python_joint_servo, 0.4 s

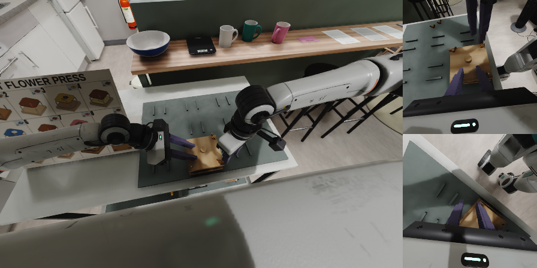R joints 90 45 -105 132 -101 79 -122, 312 -151 78, 1 0 -100, -50 86 0, 38. L joints 69 44 -93 119 -100 42 -18, 354 -17 76, 0 -67 -74, -100 -1 0, 38. Torso joints 377. Base. Head -10 57. Camera 137 -13 533, 53 -10 -84, -18 -98 0
right.servo_j([1.572, 0.779, -1.831, 2.308, -1.755, 1.376, -2.121])
right.gripper.move(0.038)
left.servo_j([1.196, 0.760, -1.616, 2.079, -1.744, 0.736, -0.316])
left.gripper.move(0.038)
torso.move(0.377)
base.move(0.000, 0.000, 0.000)
head.move(-0.183, 1.002)

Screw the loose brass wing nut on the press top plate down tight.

right.servo_j([1.556, 0.693, -1.816, 2.314, -1.755, 1.393, -2.031])
left.servo_j([1.189, 0.748, -1.632, 2.067, -1.774, 0.746, -0.300])
torso.move(0.376)
head.move(-0.181, 1.000)
